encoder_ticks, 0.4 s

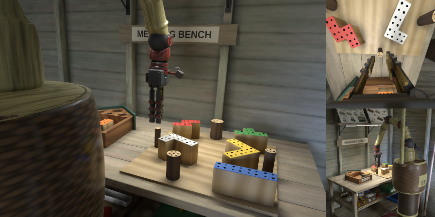R joints 5 26 39 87 1 28 -101, 583 -48 978, 0 1 -100, -100 -8 0, 37. Torso joints 417. Base. Camera -205 -421 1240, 88 39 -26, 41 -91 3
2108,2345,2495,3033,2057,2366,900,37,417,0,0,2048

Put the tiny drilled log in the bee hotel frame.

2107,2364,2499,3022,2054,2354,903,37,417,0,0,2048
